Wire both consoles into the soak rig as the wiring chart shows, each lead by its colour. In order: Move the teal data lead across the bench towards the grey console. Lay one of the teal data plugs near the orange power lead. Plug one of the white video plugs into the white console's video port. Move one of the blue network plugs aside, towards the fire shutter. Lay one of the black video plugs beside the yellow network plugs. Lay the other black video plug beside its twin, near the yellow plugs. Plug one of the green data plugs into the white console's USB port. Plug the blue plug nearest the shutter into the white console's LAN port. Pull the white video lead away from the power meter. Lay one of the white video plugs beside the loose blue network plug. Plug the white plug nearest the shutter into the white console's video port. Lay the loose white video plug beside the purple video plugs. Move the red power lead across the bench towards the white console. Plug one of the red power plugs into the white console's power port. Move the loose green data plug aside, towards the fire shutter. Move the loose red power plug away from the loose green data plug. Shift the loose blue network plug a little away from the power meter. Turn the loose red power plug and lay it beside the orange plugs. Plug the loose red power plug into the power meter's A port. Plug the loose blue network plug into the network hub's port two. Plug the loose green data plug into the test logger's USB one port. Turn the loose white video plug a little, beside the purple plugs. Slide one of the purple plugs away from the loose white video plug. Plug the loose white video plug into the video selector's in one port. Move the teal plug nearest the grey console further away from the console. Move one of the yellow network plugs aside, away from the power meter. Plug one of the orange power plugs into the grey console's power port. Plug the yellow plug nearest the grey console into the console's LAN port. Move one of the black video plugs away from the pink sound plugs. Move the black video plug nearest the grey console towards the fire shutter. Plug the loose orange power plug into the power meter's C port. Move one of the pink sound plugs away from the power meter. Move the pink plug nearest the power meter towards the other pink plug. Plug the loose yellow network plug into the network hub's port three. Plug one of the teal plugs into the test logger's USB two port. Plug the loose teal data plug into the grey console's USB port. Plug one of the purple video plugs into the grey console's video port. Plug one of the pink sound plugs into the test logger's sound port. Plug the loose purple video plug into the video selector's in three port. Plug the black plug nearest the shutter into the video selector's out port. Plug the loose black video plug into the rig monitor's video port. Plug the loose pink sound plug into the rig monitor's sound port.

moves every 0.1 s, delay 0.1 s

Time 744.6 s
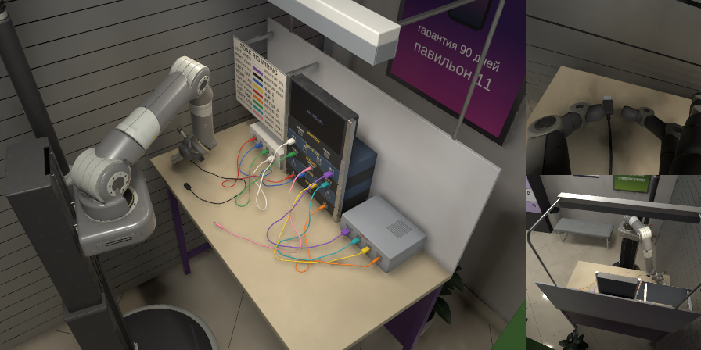C543 R415826632459569559574487566024t500475658i530625657m500523660r470625657e444687554

R500504498500501500500
R498508496499502500500
R499511497500502500500
R501510498
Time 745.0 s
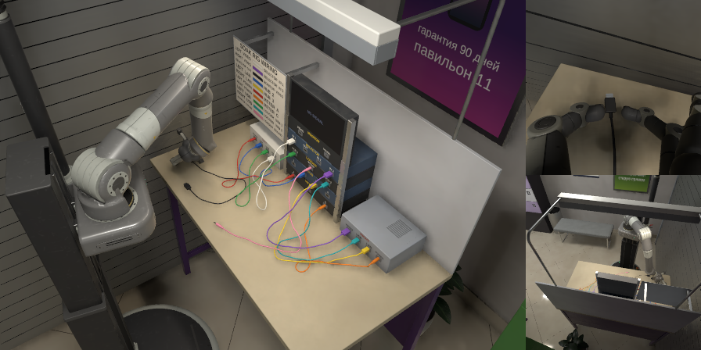C543 R415829631460570560575487565024t500475658i530625657m500523660r470625657e444688554

R501508499
R500506500
R500503500
hold
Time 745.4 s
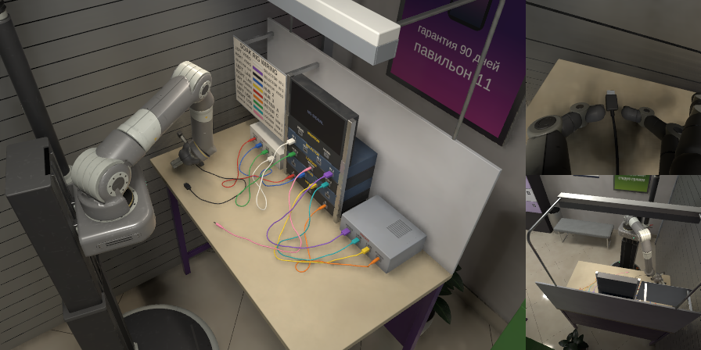C543 R415832631460569560575487565024t500475657i530625657m500523660r470625657e445691555

Rt500500501
hold
Rt500503501m500496500
R501501500t500504501m500495500
R501500500500500499500m500495500
Rt500503501m500495500
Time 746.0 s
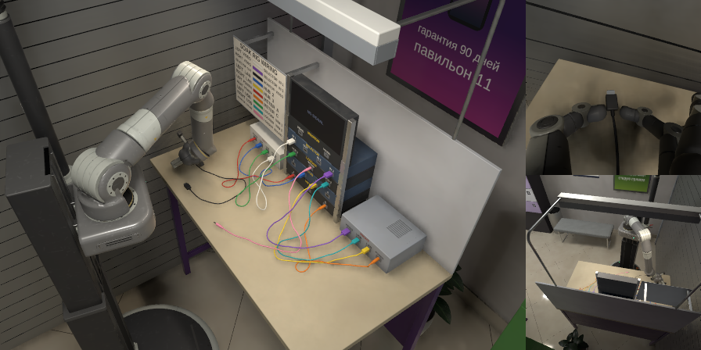C543 R415832631460569560575487565017t500478657i530625657m500519660r470625657e445691555

Rt500503500m500495500
Rt500503500m500495500
Rt500500499m500498499r500500501
Rt500501498i500496504m500496497r500496504
R500500500t500504497i500493506m500492495r500493506
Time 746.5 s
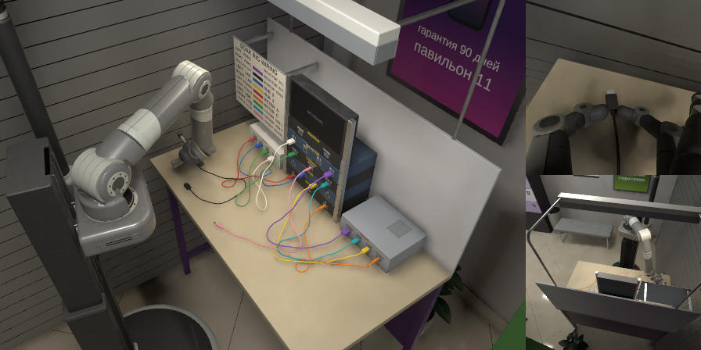C543 R415831631461570560575486565013t500480658i530625657m500516661r470625656e445691555

R500499499i500493506r500490508
R500496499t500502499i500492506m500495497r500491507
R500492499500500501500t500503499i500492506m500494497r500493506
R501485499502500503500t500504498i500492506m500493496r500495503
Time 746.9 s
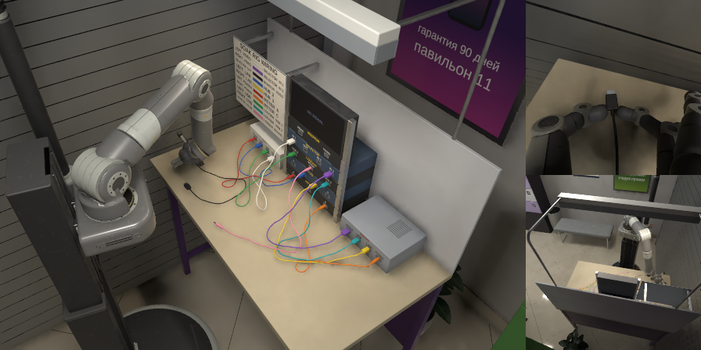C543 R415831631461570560575486565013t500480657i530617664m500516660r470614666e444690555

R502478498506500506500t500505497i500492505m500491495r500498501
R503478496509500509500t500504498i500492505m500493496r500496503
R504481496512500510500i500494504m500494497r500493504
R503484497514500512500i500493504m500493496r500495503e528520482
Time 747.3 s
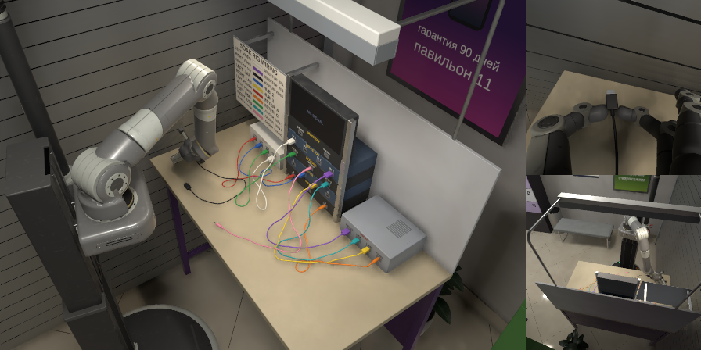C543 R416822630456562566576487563013t500480657i530607671m500516660r470609670e450688550

R504484497514500513500t500505498i500496502m500491496r500501499
R505477496514500512500t500506497i500498501m500490494
R508467494513500511500i500498501m500489494
R512458493509502507500t500507496
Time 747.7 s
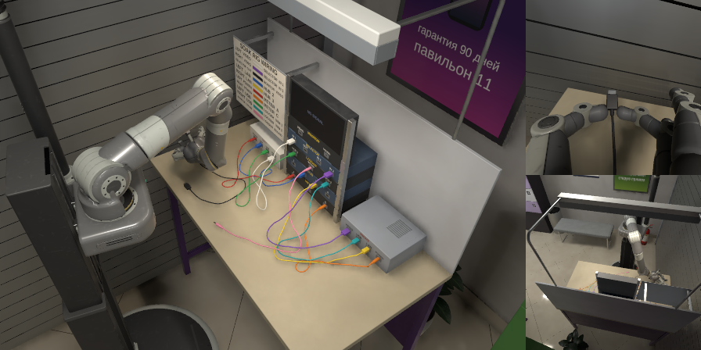C543 R417814629448539576579487560012t500479658i530601674m500515660r470602674e462694541

R516453492504505504500t500509496m500488494
R521452491501509502500e504458476
R525455490500512501500e501457475
R529460489501514500500e501462473
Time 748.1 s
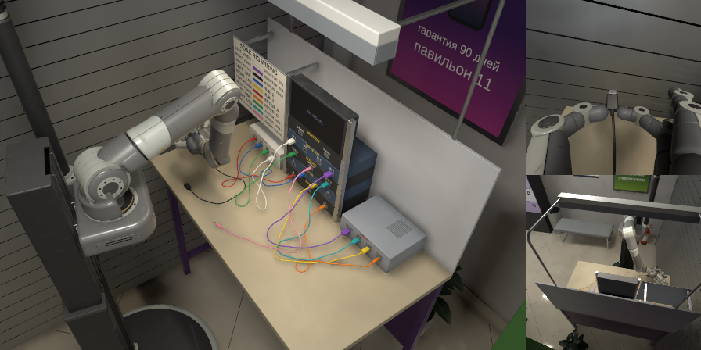C543 R425794625453530583584488552012t500480658i530599675m500515660r470603673e467682530

R534464488501515500500
R539469488500515501500
R543474488500515501500
R544478487501516500500
